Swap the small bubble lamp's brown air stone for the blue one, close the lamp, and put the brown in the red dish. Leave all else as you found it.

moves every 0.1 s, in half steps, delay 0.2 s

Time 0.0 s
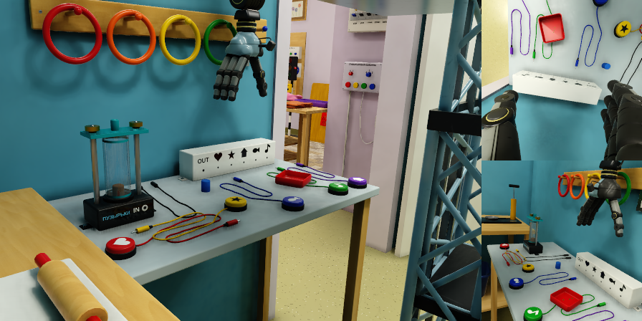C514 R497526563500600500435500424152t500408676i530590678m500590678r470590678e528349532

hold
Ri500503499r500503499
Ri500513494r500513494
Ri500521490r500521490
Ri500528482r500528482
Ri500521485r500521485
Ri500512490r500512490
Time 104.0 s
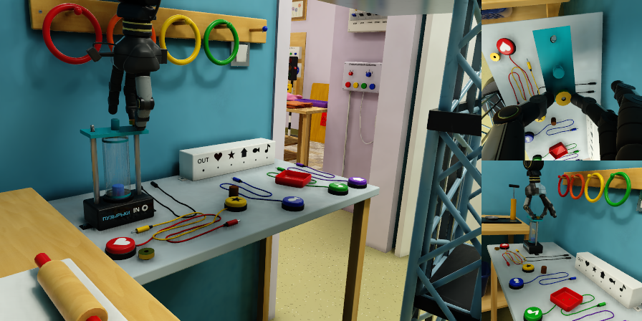C514 R437535473489598515445481582030t500475675i530596676m500528678r470595676e481361493

R504514480516484511500t500480500i500516490m500515499r500516489
R523508488t500486500i500513490m500514499r500512491
R544500498501498504500t500494500i500511491m500505500r500509492
R554500503t500500501i500508493m500498501r500507494
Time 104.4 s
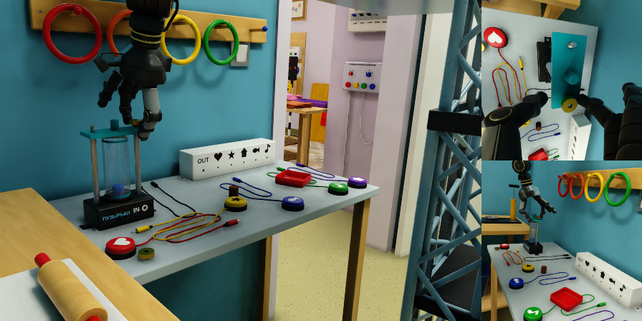C514 R438538469478594525437466570062t500457676i530615665m500542677r470616665e477364487

R553500489500500500500m500493501
R543502471t500502500m500489500
R514502458m500487500
R480500458m500487500e487506473
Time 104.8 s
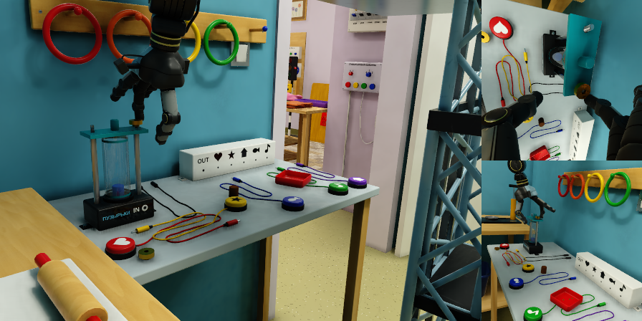C514 R448538468477594526438465570074t500454676i530624658m500551678r470621661e477364488

R455500471m500492500e488504477
R444500489m500498500
R449502512m500503500
R457502531m500508501
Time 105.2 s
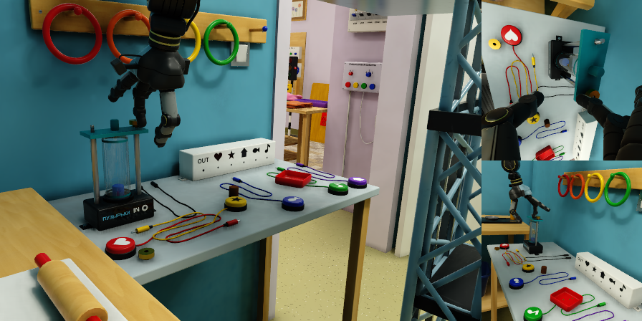C514 R444538461477594526438465570054t500455676i530624657m500533677r470621661e475365484

R484502541m500512502
R514502542m500514502
R544502532m500512501
R558500517
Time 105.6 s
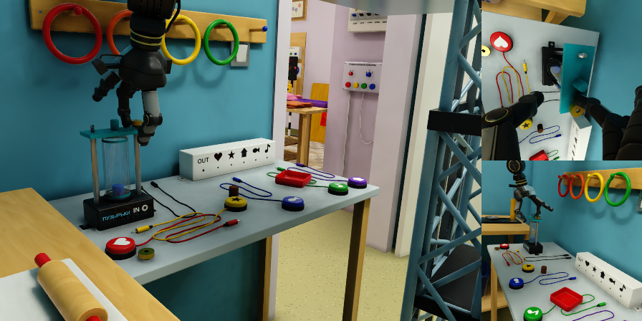C514 R438538466477594525437466569061t500455676i530624657m500539678r470621661e476365486

R554500493
R543500471m500493499r500505496
R514500460m500490499
R482500458m500488499e487506475
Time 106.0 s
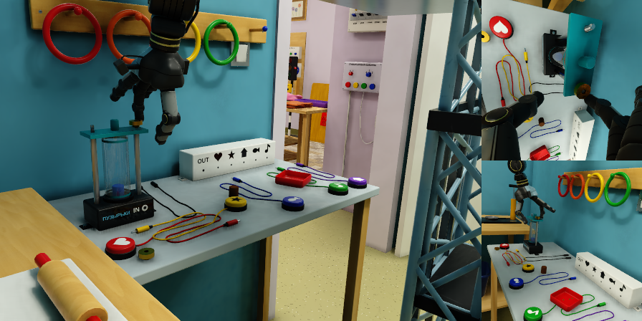C514 R448538468477594525437466570074t500455676i530624657m500553679r470621661e477364489

R453500467m500489499r500501499
R434502478m500494500
R442502509
R458502533m500507502
